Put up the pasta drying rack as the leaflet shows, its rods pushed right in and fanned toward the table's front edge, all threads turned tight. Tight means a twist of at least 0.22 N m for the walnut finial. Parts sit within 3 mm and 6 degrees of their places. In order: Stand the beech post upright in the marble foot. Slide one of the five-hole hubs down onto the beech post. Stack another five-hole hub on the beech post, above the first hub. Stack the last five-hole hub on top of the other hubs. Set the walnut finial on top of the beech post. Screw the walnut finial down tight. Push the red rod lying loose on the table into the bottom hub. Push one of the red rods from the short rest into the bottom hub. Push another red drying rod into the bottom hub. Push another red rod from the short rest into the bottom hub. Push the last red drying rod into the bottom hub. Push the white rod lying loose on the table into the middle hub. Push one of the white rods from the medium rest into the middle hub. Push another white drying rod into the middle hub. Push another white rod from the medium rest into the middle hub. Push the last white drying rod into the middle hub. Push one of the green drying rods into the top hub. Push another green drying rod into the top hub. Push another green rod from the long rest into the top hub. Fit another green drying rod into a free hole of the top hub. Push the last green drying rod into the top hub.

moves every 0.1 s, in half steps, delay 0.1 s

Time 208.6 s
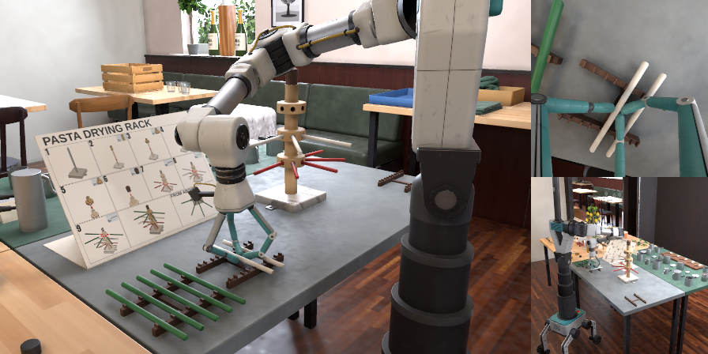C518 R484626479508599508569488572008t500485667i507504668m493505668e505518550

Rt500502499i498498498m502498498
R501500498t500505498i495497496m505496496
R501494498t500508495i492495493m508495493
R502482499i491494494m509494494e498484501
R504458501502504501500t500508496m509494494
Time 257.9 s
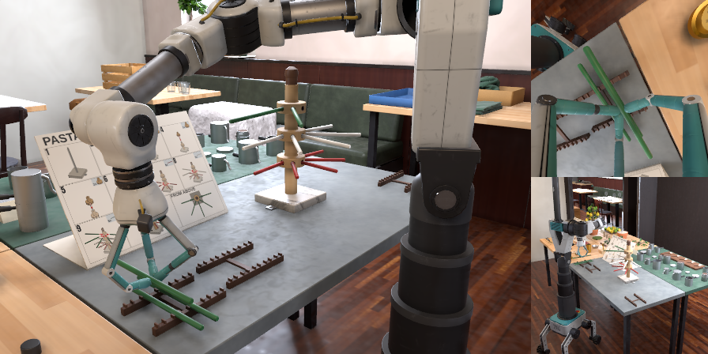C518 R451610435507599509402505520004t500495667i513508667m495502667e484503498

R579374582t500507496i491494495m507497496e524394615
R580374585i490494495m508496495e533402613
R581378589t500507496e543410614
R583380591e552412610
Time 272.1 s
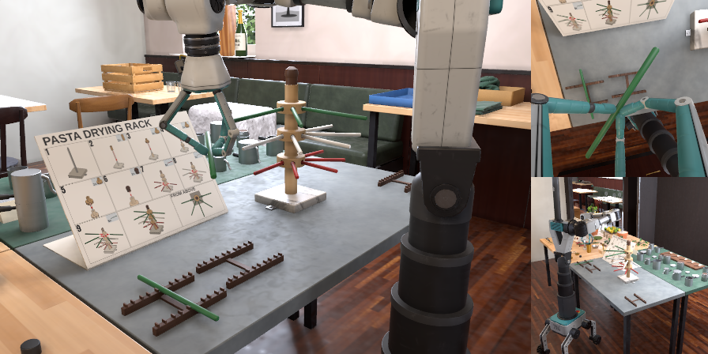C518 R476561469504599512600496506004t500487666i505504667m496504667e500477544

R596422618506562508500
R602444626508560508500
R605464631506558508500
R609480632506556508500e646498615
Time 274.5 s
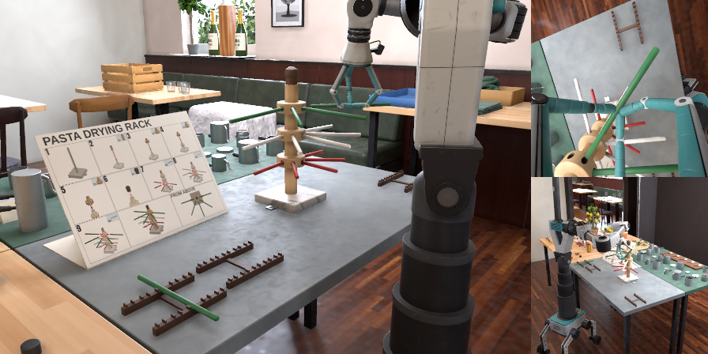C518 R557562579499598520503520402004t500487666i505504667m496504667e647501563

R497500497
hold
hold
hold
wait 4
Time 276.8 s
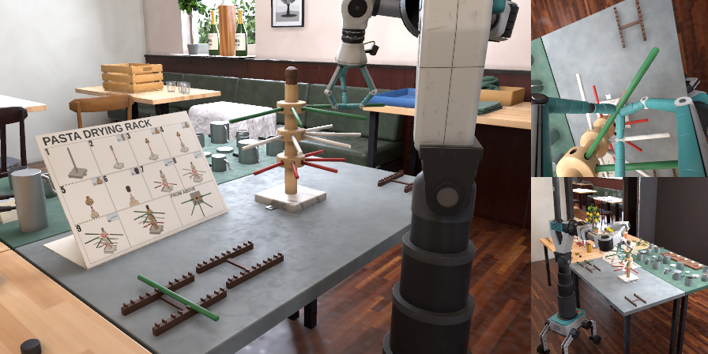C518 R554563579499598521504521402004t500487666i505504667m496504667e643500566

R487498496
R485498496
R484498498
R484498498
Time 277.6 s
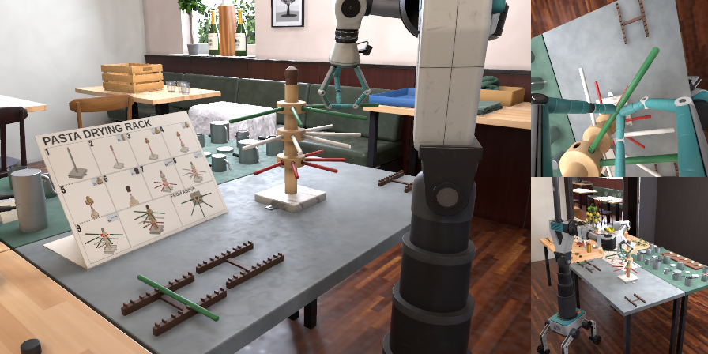C518 R550563579499598521504521402004t500487666i505504667m496504667e639499569

R488498497
R492498498
R501498498
hold
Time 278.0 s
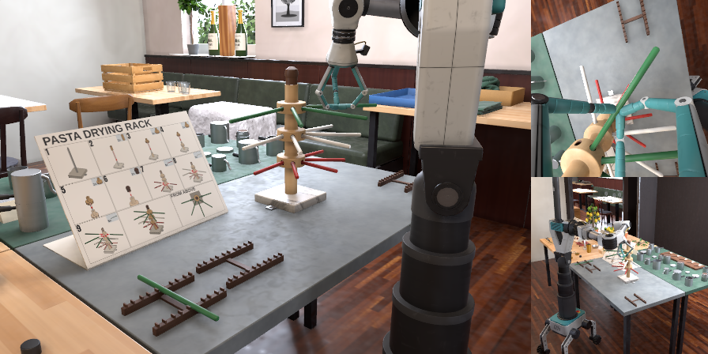C518 R548563578499598521504521402004t500487666i505504667m496504667e637499571

hold
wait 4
R497496497
R495496496
hold
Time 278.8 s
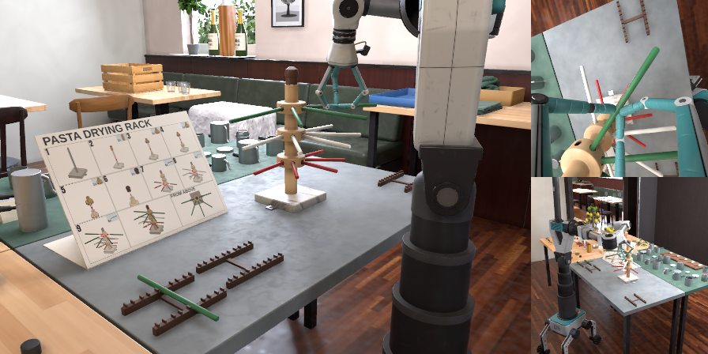C518 R548563578499598521504521402004t500487666i505504667m496504667e637499571

R494498498
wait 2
R495496496
hold
Ri492494495
Rt500504498i497497497m502497497
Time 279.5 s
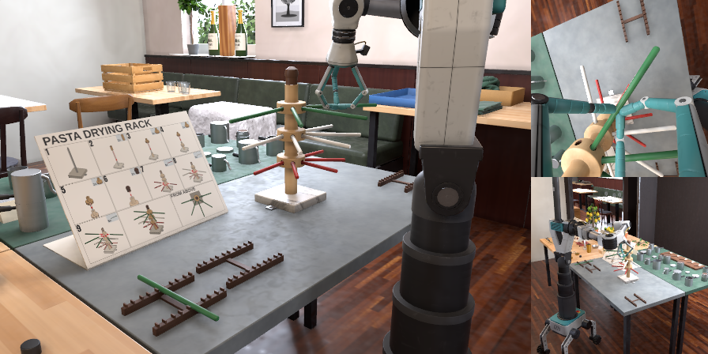C518 R548563578499598521504521402004t500487666i505504667m496504667e637499571

R495496496t500498500i506502499m494502499
R495494496t500494501i511505500m488505500
R497492497i511505501m488505501
R502482494t500496501
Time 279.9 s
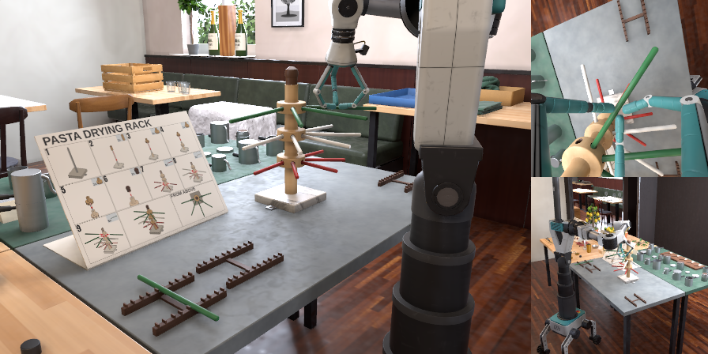C518 R547562578499598521504521402018t500483667i513508666m488507667e636498571

R503470488500498500500t500499501
R499456475501494498500
R487450457499486496500m501500500
R467460433500474494500
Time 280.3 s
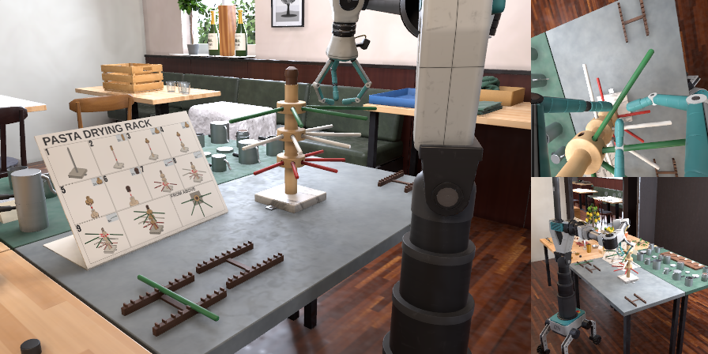C518 R548558576499598521506521402026t500481668i517510667m483510667e636498571

R444476410498464491500
R423490387497452487500
R411496372498446485500
R404498361496440484500
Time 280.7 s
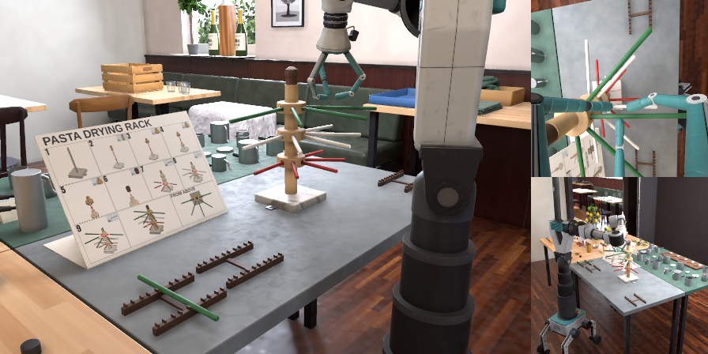C518 R539554562500598520527519406025t500481668i517510667m484510667e623496579

R403498357496440486500
R405498355496438486500
R405502355496438486500
R405508357496438486500
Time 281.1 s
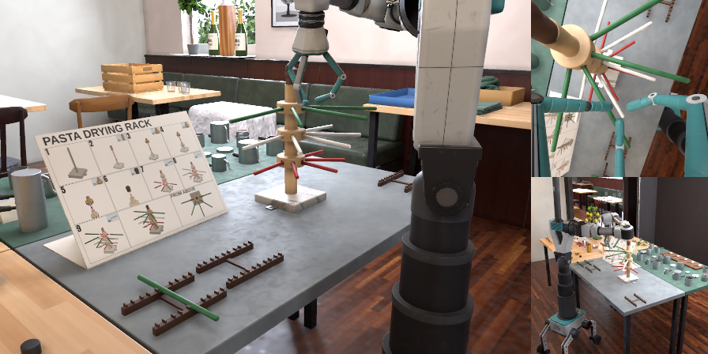C518 R521554537502598518562513423025t500481668i517510667m484510667e576492589

R407516358494438486500e294482464
R409528358493436488500e310484445
R409538363493436488500e324492430
R413554366494436490500e339516422
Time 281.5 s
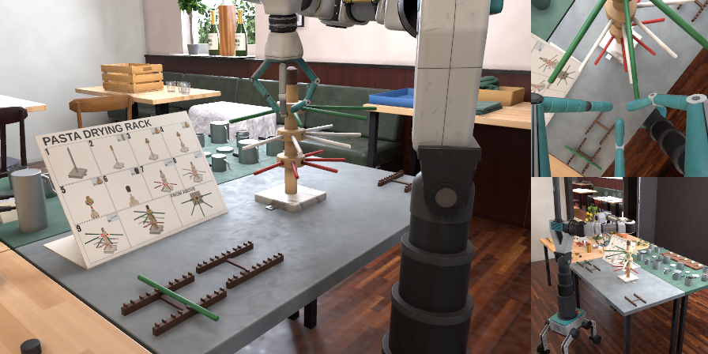C518 R505558514504599517586505449025t500481668i517510667m484510667e541490581

R416568371493436490500e357532417
R418582376493436490500
R423592383493436490500
R424598385492438492500
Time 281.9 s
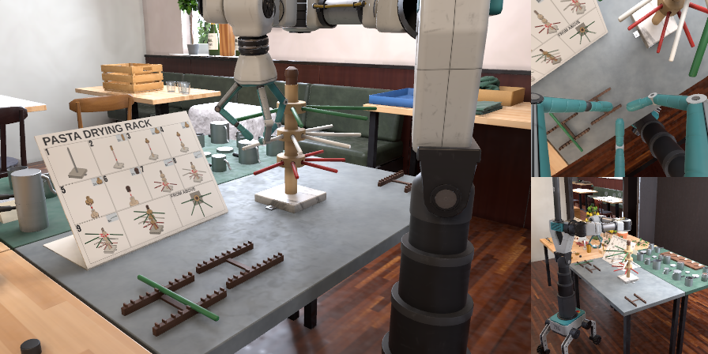C518 R493568496505599515598498479025t500481668i517510667m484510667e522494570

R425602388492438492500
R427604390492438492500
R427606390492438492500
R427606390491438493500
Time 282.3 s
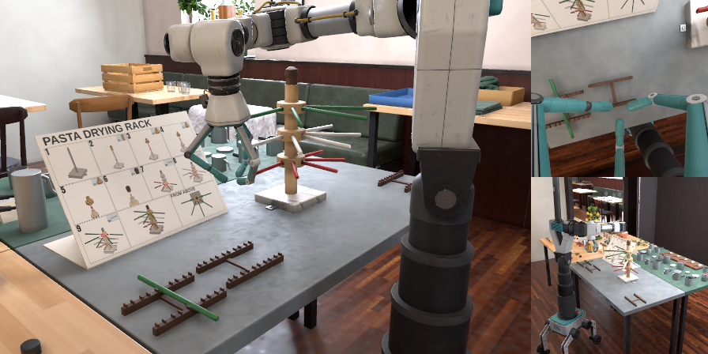C518 R480585478507599513599491514025t500481668i517510667m484510667e505504554

R427606390491440493500
R427606390491440493500
R428604393491440493500
R432596402493444496500
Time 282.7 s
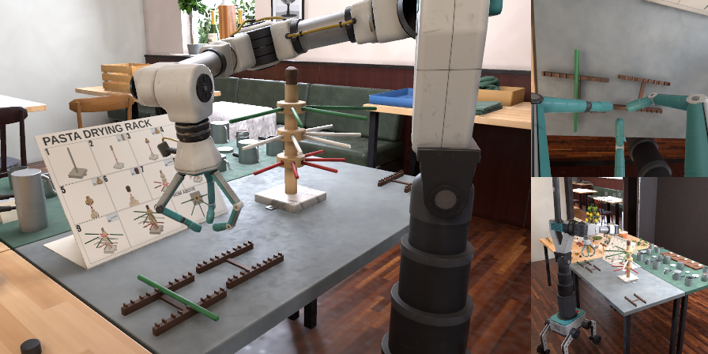C518 R467605458509599511585487551025t500481668i517510667m484510667e493516530

R439586413493450496500
R453568431494460498500
R464550449494470498500
R478530467496480501500
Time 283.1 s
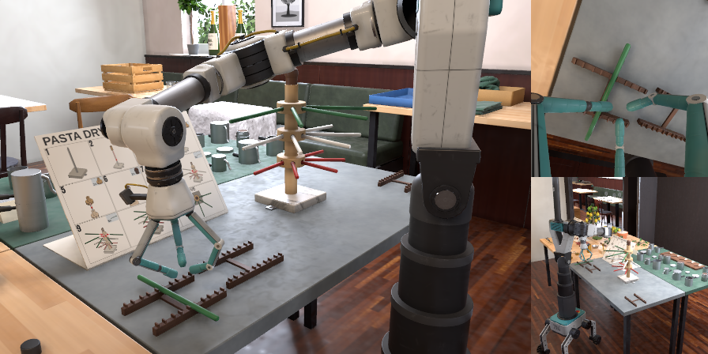C518 R459617446509599510571486569025t500481668i517510667m484510667e490522517

R488516482
R494506490
hold
hold
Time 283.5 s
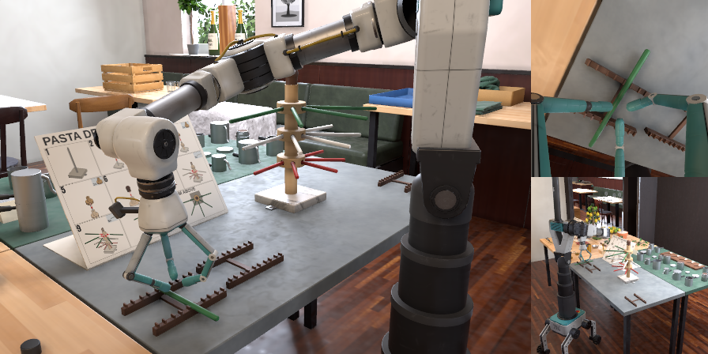C518 R456620443508599509566488574025t500481668i517510667m484510667e490524513

R501500498500500500500
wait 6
R502498499
hold
hold
R502498499
hold
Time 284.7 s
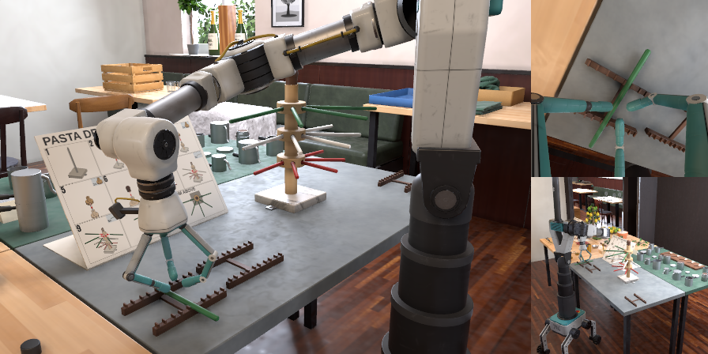C518 R456620443508599509566488574025t500481668i517510667m484510667e490525512

hold
R501506498
R501512498
R502522499
R502526499t500503499i498499500m502498500
R503526497t500505500i496497500m504497500
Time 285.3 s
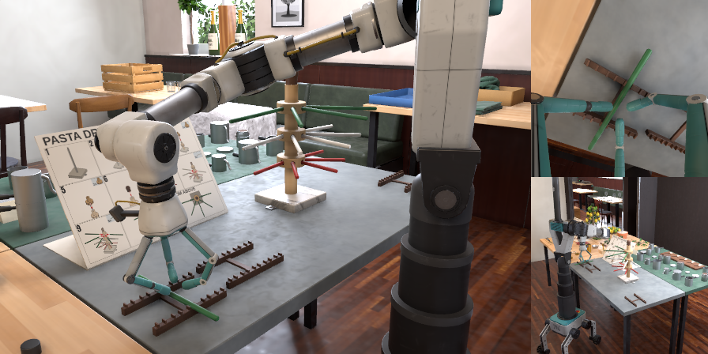C518 R456623443508599509566488574025t500481668i517510667m484510667e490526512

R503520497t500505500m504497500
R501512496t500505500i496498500m504498500
Rt500502500i496498500m504498500
Rt500499500i496498500m504498500
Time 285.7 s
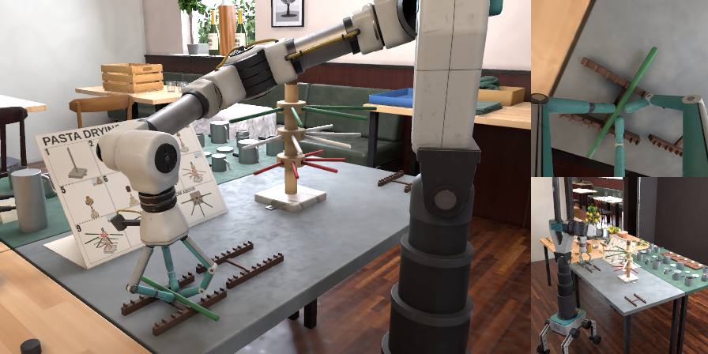C518 R457626443508599509566488574014t500486668i512507667m489507667e491528511

Rt500499500i496497500m504497500
Ri496497500m504497500
Ri496497500m504497500
Ri496497500m504497500
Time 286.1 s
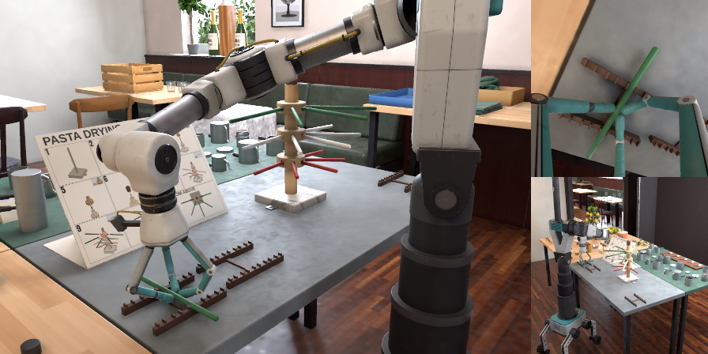C518 R457626443508599509566488574009t500485668i508505667m493505668e491528511

Ri496497500m504496500
Ri499499499m501498499
Rt500505497i496497496m504496496
R501492498t500508495i493495494m507495493
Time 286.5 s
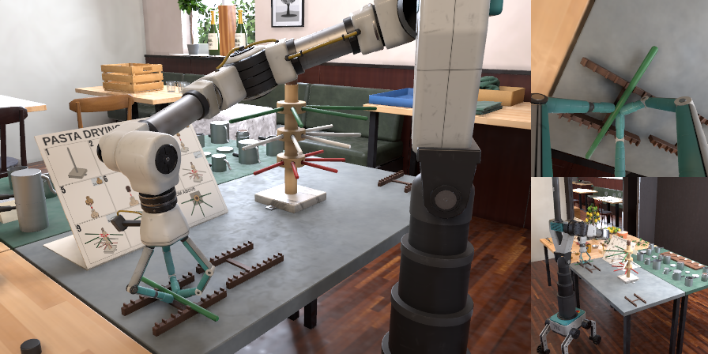C518 R457626443508599509566488574006t500485668i506504668m495504669e491528511

R501480498t500509495i491494494m509494493
R503456503
R507430510
R517404528
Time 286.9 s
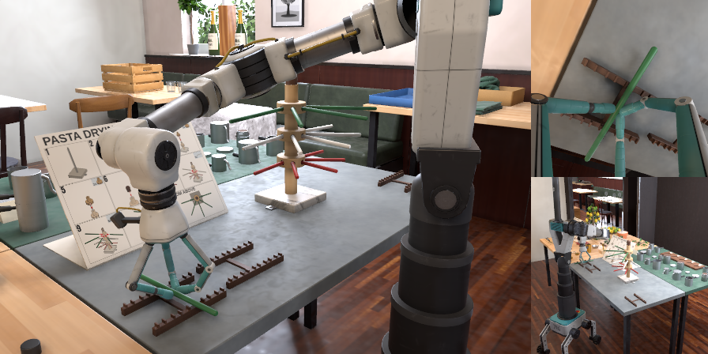C518 R457624443508599509566488574004t500486667i505504666m496504667e490526512

R529382552
R538370571
R545362583
R549362586502504501500
